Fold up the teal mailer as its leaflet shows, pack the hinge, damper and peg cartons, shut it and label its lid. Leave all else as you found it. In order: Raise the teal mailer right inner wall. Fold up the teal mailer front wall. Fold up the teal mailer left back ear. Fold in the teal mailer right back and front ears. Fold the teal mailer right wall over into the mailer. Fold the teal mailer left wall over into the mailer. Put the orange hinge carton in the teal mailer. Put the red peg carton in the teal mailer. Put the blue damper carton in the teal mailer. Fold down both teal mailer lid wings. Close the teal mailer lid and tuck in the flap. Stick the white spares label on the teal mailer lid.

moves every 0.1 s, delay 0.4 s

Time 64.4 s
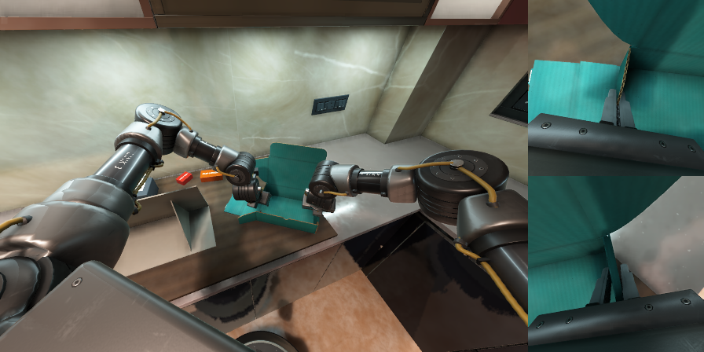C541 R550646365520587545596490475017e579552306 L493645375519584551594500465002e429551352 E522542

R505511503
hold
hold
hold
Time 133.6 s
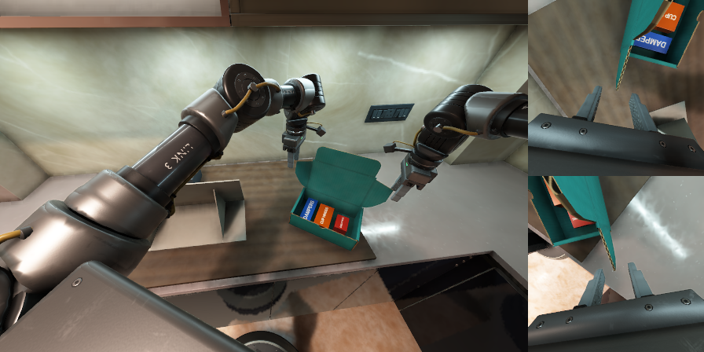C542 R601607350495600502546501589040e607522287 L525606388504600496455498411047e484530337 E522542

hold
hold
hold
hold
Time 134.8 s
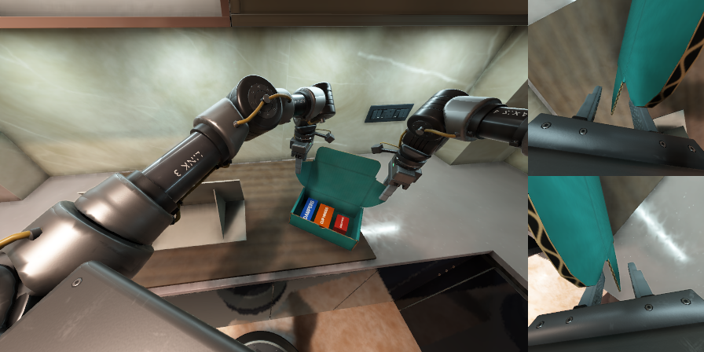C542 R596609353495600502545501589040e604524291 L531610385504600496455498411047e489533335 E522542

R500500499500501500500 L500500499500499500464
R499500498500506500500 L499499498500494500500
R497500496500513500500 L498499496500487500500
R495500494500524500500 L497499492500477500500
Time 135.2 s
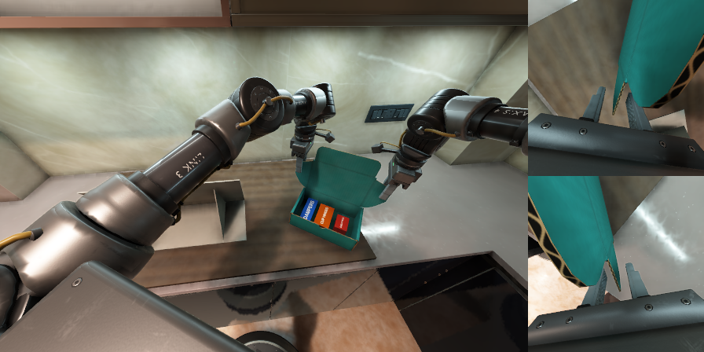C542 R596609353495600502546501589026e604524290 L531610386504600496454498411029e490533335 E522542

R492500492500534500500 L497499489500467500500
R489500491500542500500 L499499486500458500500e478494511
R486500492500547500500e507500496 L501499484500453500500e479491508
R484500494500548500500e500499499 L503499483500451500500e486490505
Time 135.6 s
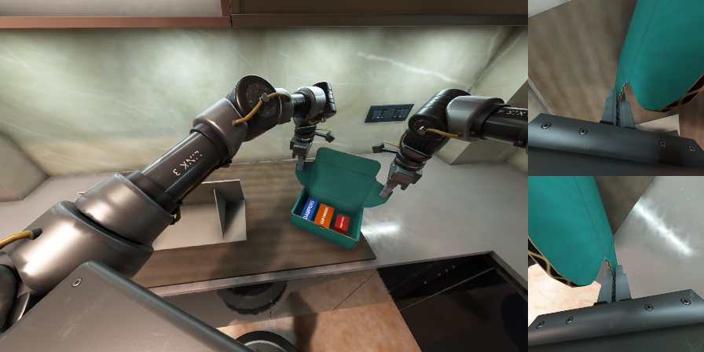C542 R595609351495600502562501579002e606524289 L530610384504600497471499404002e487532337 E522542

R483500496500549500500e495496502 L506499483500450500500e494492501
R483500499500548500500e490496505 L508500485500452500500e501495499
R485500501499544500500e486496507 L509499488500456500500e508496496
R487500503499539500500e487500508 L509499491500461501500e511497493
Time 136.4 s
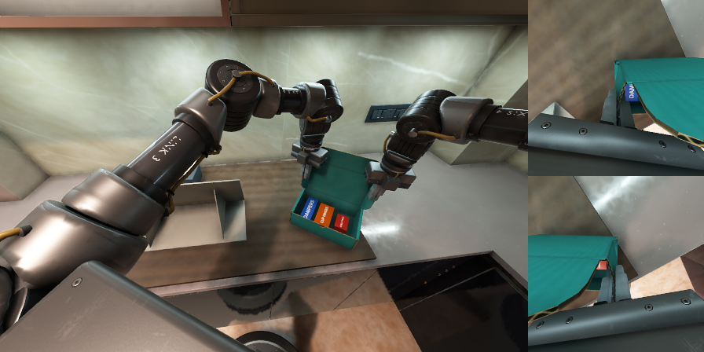C542 R584609348501600504596500472002e606523289 L534609373503600503578500438002e480528339 E522542

R500508496515504492500 L501507499515501492500
R501511496518503490500 L502510500517502490500
R502512497519503489500 L503512501519503489500
R501514498519503488500 L502513502518503489500e478513511
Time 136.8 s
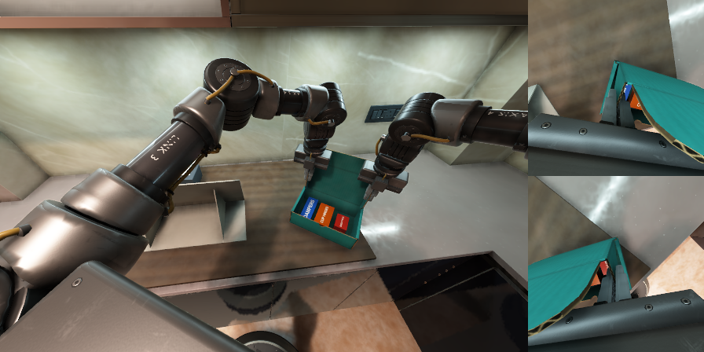C542 R581610348507599512585500447002e606522289 L536611372506599513591500459002e477527340 E522542

R501515499519503488500 L503514503519502488500
R502515500518503489500 L503514504517502488500
R502515501516503489500 L503514505516502489500
R503514502515503490500 L503514505515502490500
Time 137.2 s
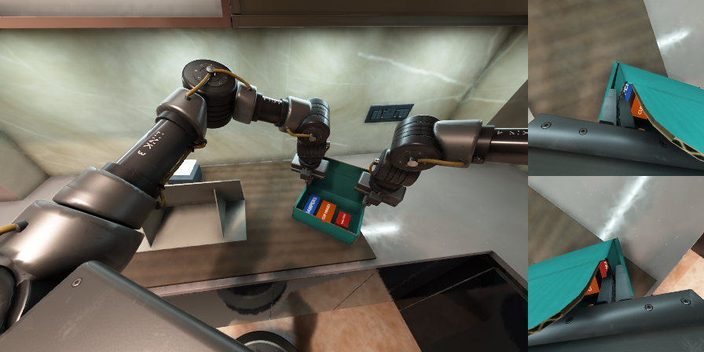C542 R581614347520592534583503444002e609523288 L537614372519592534590498455002e469528344 E522542

R502513502513502491500e473515518 L503512505513502491500
R502511502510502492500e473512516 L503510505511502493500
R502509502508502494500e472508514 L502508504508501494500
R501506502505501496500 L501505503505501497500
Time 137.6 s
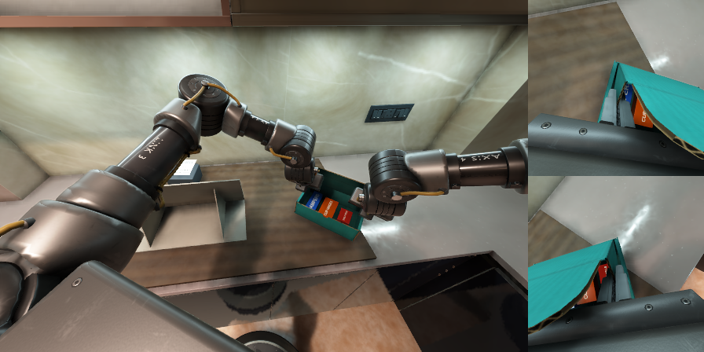C542 R582619346534577554582504442002e604527292 L538620373533577554588496452002e463535347 E522542

hold
hold
hold
hold
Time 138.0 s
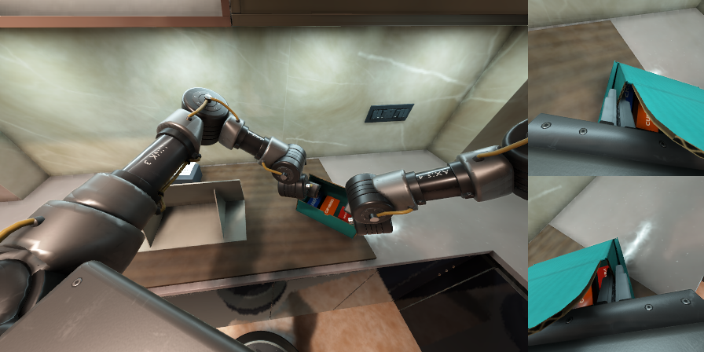C542 R582623347542565564581505441002e594532298 L539624375541565564586495449002e461542349 E522542

hold
L502500500
hold
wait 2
L501501499500500500520
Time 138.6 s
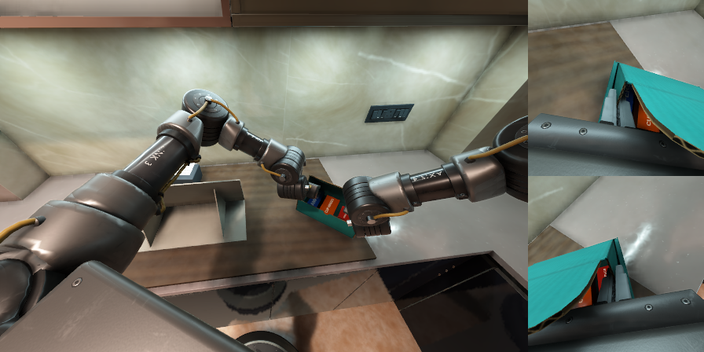C542 R582623347542564564581505442002e592532299 L539624375542564564586496449002e461543349 E522542

hold
hold
L501500500
hold
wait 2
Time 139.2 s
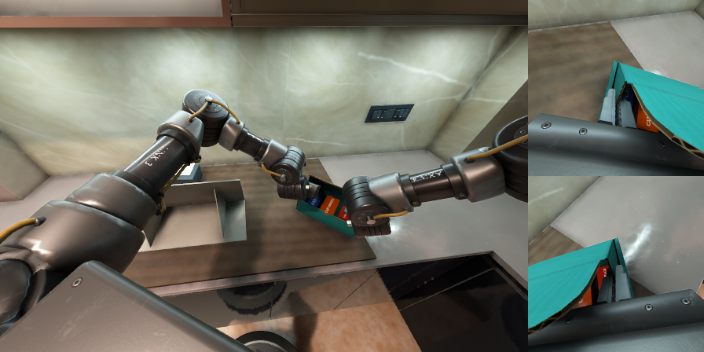C542 R582623347542564564581505441002e592532299 L540624375542564564586495449012e461543349 E522542

L499500501
L496498498
L491493493
L487488486
L485484480
L487486479
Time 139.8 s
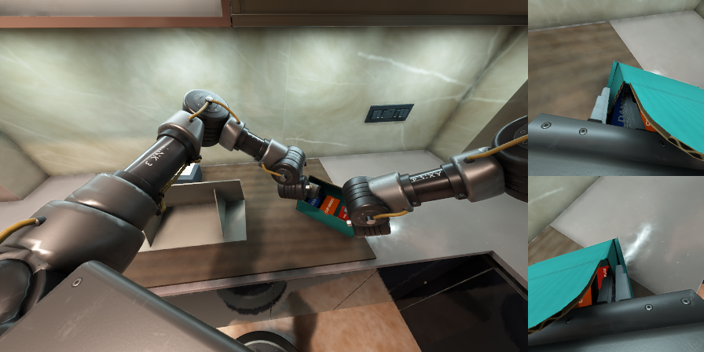C542 R582623347542564564581505442002e592532299 L540624375542564564586495449022e461543349 E522542

L490490485e502486497
L488494497496495498500
L480493512489487494500
L472489524482478490500
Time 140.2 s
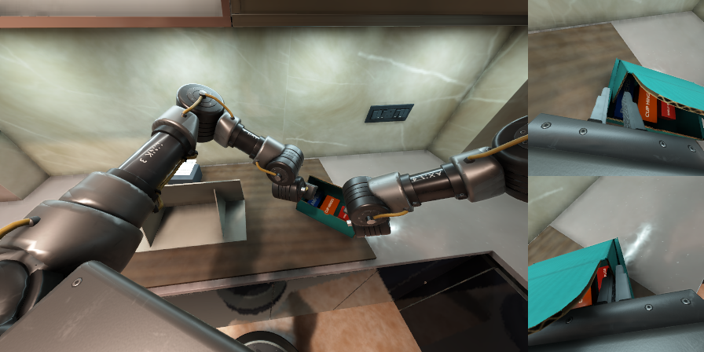C542 R582623347542564564581505442002e592532299 L535620370542564564586495449022e458539349 E522542

L467482530477471487500
L476469525474467485500
L495452515473466485500e489469493
L516445503473467485500e511465489
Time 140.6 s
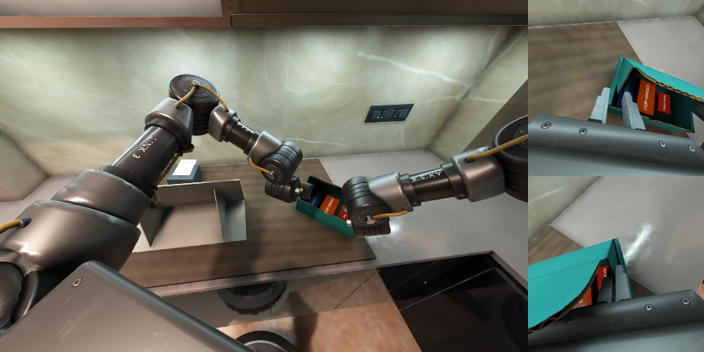C542 R582623347542564564581505442002e591532299 L529616368539567563589489457022e455535349 E522542

L531447496474467486500
L543464489477470488500
L555485483482476490500
L562501479485482492500e559499484
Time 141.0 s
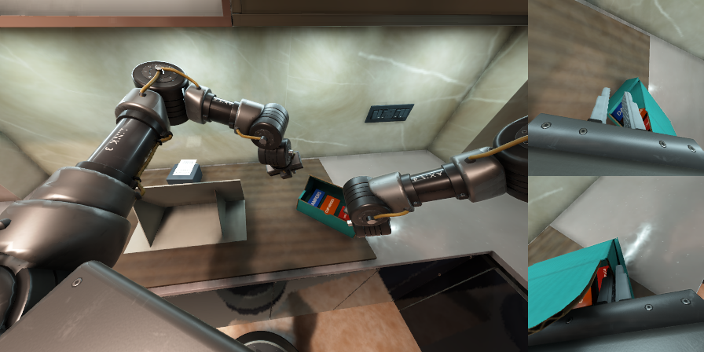C542 R583623347542564564581505441002e592532298 L520604377529580553592462506022e444527348 E522542

L563506478487484493500e559500480
L555506478489485494500
L544511477491488495500
L526515480494492496500
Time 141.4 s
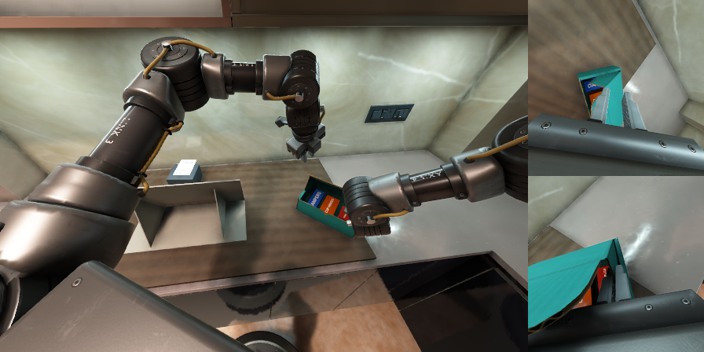C542 R582624347542564564581505441002e592533299 L536588374526589537571456555022e459520344 E522542

L506517484
L496514489
L496507495500500500500
L499502499
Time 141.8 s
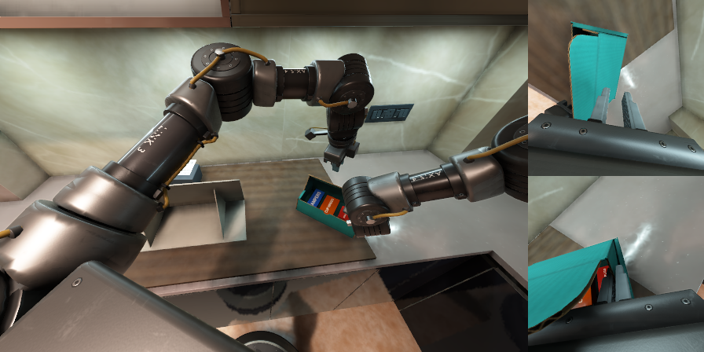C542 R582623347542564564581505442002e591532299 L559591365527592527554462575022e480522337 E522542

R501501500
hold
R501501500500501500520 L500500500500500500528
L498501500
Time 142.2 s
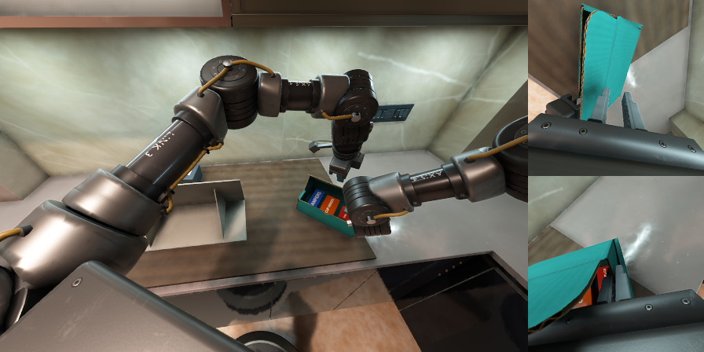C542 R582623347542564564581505441002e592532299 L560596360528592526551463578022e481526338 E522542

L497502500
R502501500
R501499498
R497494493e493490500
R493489486e486484501
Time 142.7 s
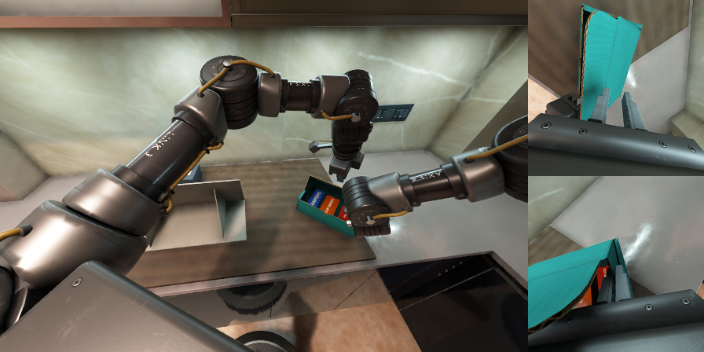C542 R582623347543564564581505441005e592533299 L560597360528592526551463578028e481526338 E522542

R487485480e481482502
R485484478e479484502
R487488481500500500500 L499500499
R494493486500500501500
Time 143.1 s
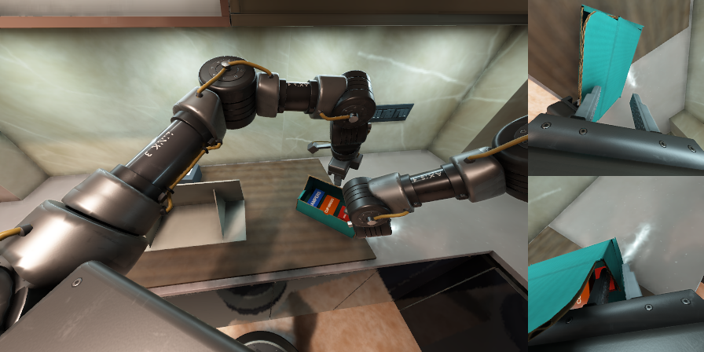C542 R582623346543564564580505441022e590531298 L559597360528592526551463578050e480526338 E522542

R506499487500498509500
R517503486500496517500
R522505485499494522500
R522505486499493523500
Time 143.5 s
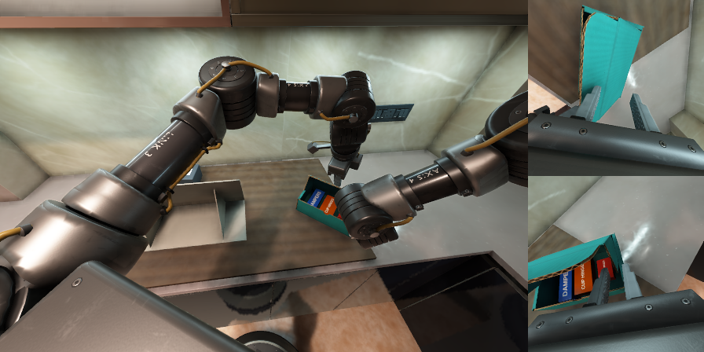C542 R577617337542564564581505441022e583524299 L559597360528592526550463578050e480526339 E522542

R518505489498492524500
R510507496494490526500
R502508503491486529500
R497509508491484530500e535531449
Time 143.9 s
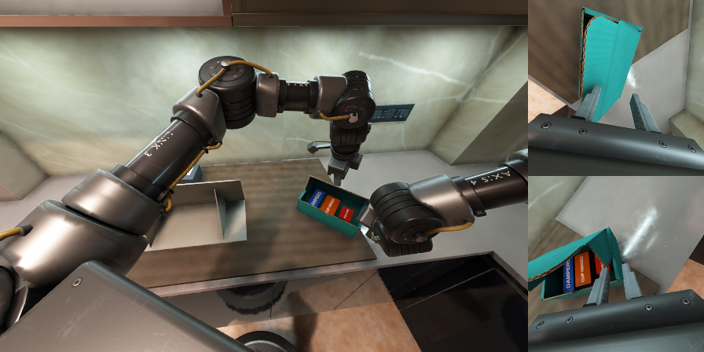C542 R582618332526572565581520445022e608525289 L559597360528592526550463578050e480526338 E522542

R497509509492484529500e519525469
R497509509494486526500
R498507507495488522500
R498505505496491517500
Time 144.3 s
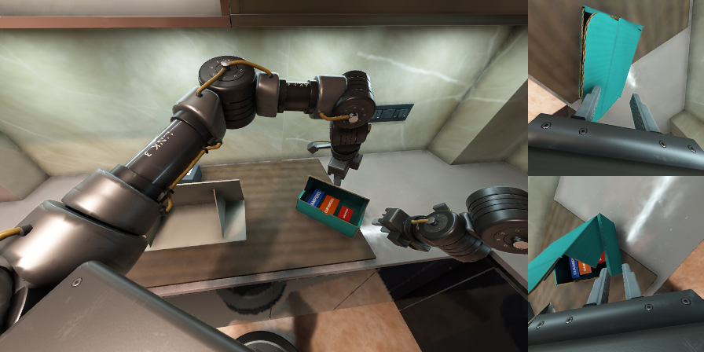C542 R586621330491581558576544452022e641539260 L559597360528592526551463578050e480526339 E522542

R499504503497494513500
R499502502499497507500
R499501500
hold
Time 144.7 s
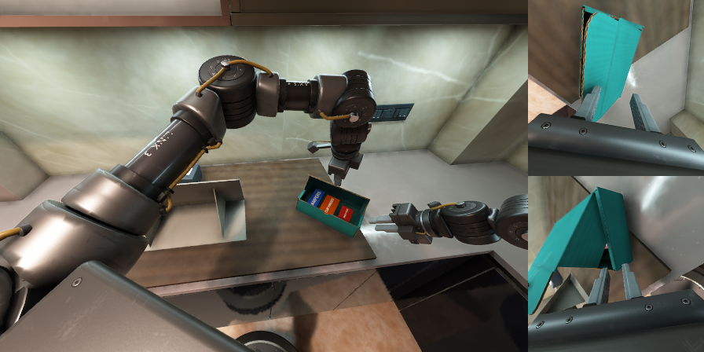C542 R585625334449575543564566460022e646549252 L559597360528592526551463578050e480525338 E522542

hold
R499500501500500500478
R492502505
R485505509
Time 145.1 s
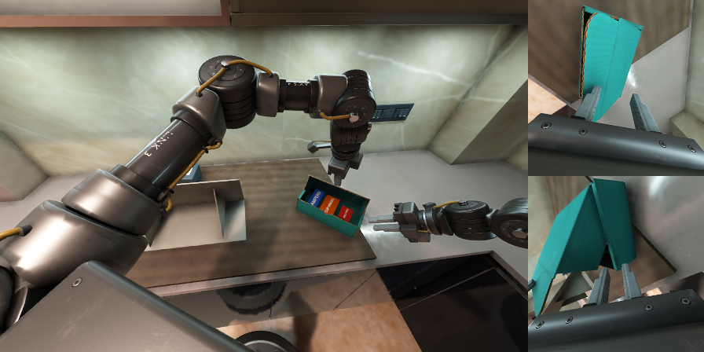C542 R585626334441571539559571461022e646551252 L559597360528592526551463578050e480525338 E522542

R480506512
R481506513
R488506509
R495508503 L499502499
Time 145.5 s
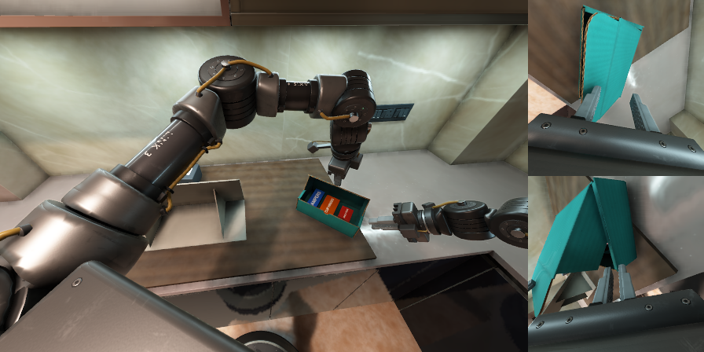C542 R584626335441571539559571462004e646551253 L559597360528592526551463578050e480526339 E522542

R499508500 L495508494500501500500
R500507500 L492516489
R501507500 L492521489
R501506500 L493525491
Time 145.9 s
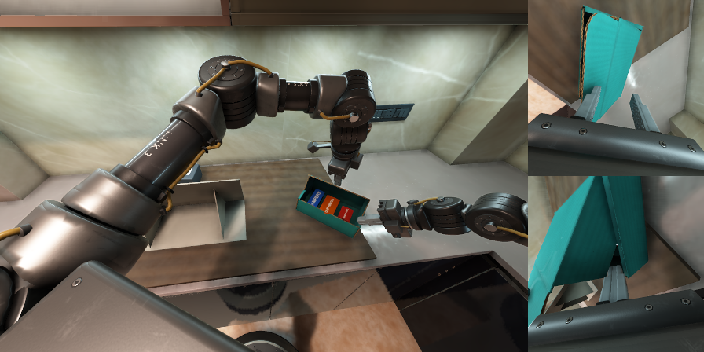C542 R577629339441571539559571461000e643554259 L559597360528592526550463578050e480525338 E522542

L495529494
L497530497e500515504
L500529501e503514502
L504526506
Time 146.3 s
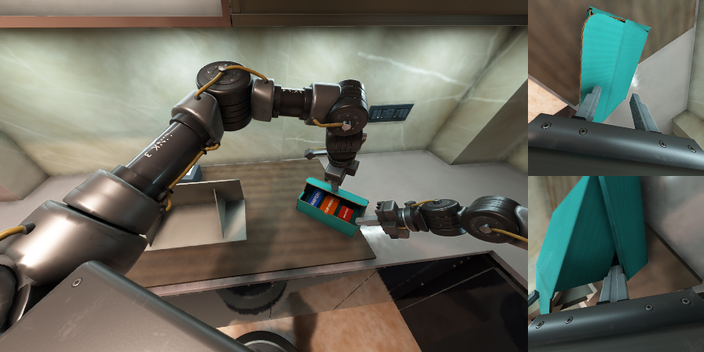C542 R577630340441570539559571462000e643555260 L557601357529592526551462577049e478528341 E522542

L508520511
L509516513
L507513511
L504508506
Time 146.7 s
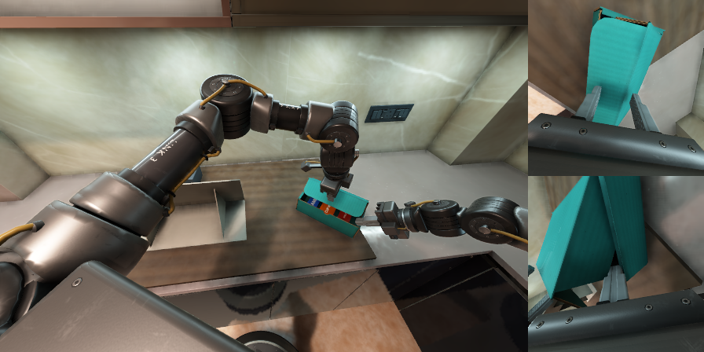C542 R577631340441570539559571462000e643556260 L556613355529592526551463577050e478535342 E522542

L502505503500500500497
L501504502500500500509
hold
hold
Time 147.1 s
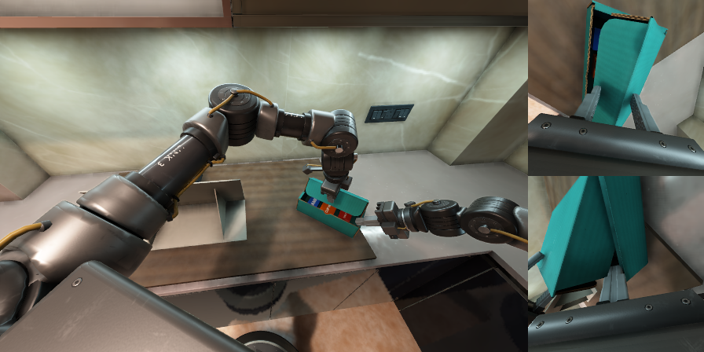C542 R577631340441570540559571462000e643556260 L559616359528592526551463577051e480538342 E522542

hold
hold
L495494494
R503503498 L490487487
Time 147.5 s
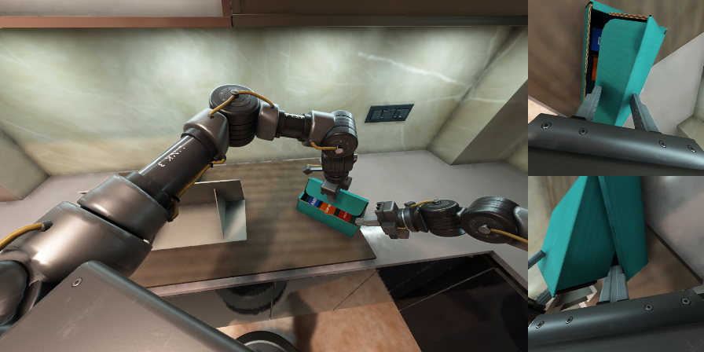C542 R577631340441570540559571462000e643556260 L559617359528592526551462577050e480538342 E522542

R512494493 L491488488
R525485489499501498500
R541482498499502495500e508478486
R551485513498503491500e499477500
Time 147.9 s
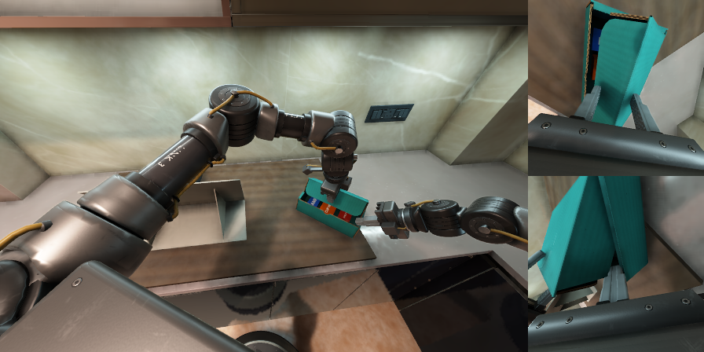C542 R577631340440570539559572462000e643556260 L558616358528592526551462577051e480537342 E522542

R551494533497504488500e489479520
R546500548497505485500
R535504557498506484500
R521506559500506485500 L500501501
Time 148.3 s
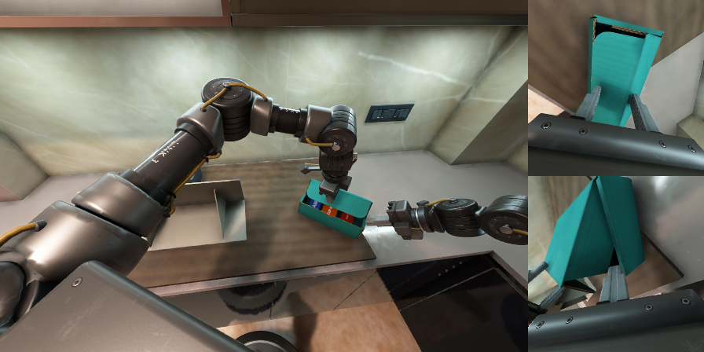C542 R588626339444573540561568460000e645549256 L555613355528592526551462577050e477535343 E522542

R494507558503506488500
R470509553505506492500
R456515548505504495500
R455520543504503497500
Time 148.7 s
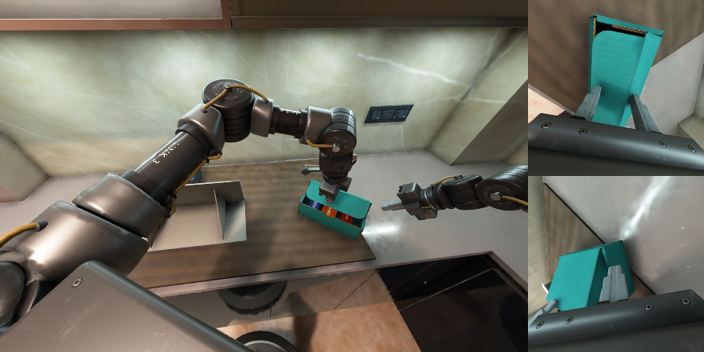C542 R604626355460582540569556455000e637546267 L556614355528592526551463577050e477536342 E522542

R459523534 L500501501
R463521526
R469515513
R475508504
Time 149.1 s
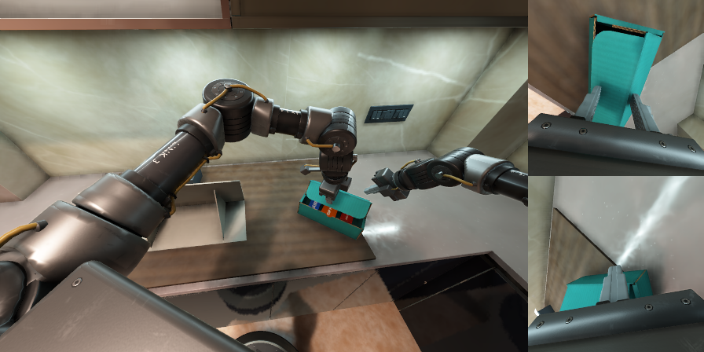C542 R593631378474584547573550452000e617552288 L556613355528592526551463577050e478536342 E522542

R486503499
R493502499
hold
hold
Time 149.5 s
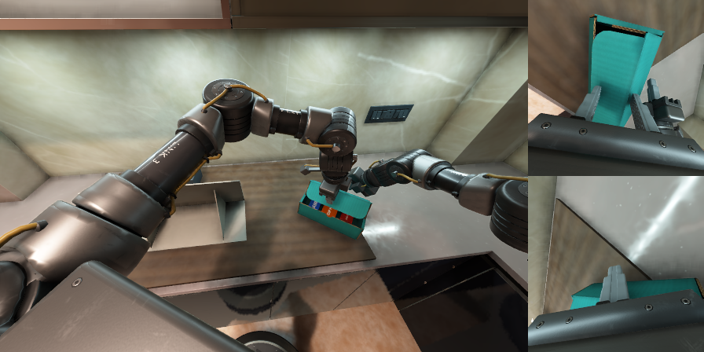C542 R579638387475584549572550452000e606557294 L556614355528592526551463577050e478536342 E522542

hold
R494501497501498501500e503496498 L503508502500497500500
R491500495501496501500e504495498 L506516503500495500500
R492501495e504499499 L507520505500496499500
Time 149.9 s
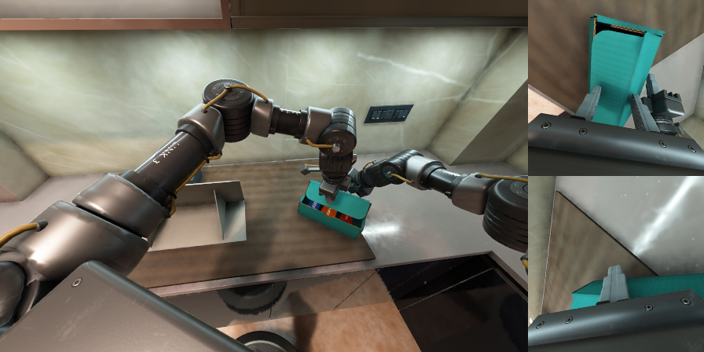C542 R577638387475584548573549453000e605557295 L556614355528592526551463577050e477536342 E522542

L507518507500498499500
R498502499501501500500 L504516506
L502515502
L501513500
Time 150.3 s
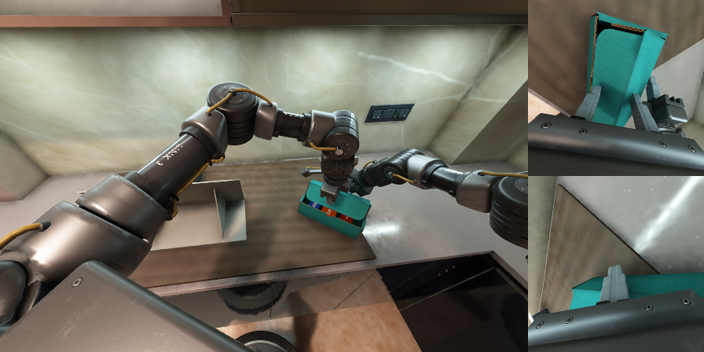C542 R575636385472584547575550456000e606554295 L557616355527593527548463580050e480537342 E522542

R501500500 L500513499
R505499500 L499512497
R512497500 L498512497499500501500
R525489495 L499509497493500504500
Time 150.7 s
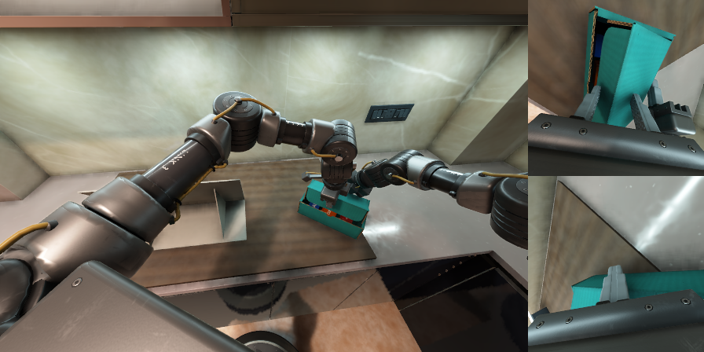C542 R575637385473583548575550456000e607555295 L558622357527592527547463580051e481541342 E522542

R537480487 L499506498486500508500
R543471476 L499505498483500510500
R539470469 L499505498483500510500
R525480477 L500504499489500506500
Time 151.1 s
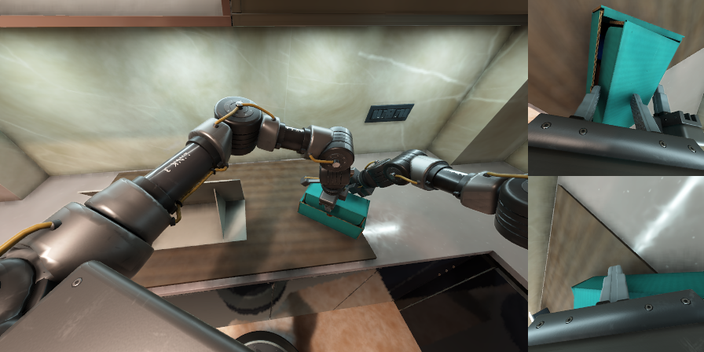C542 R579635384473583548575550456000e610554293 L558626356526593525547465581051e482544342 E522542

R509492491
R499500501499499500500 L500503500
hold
hold
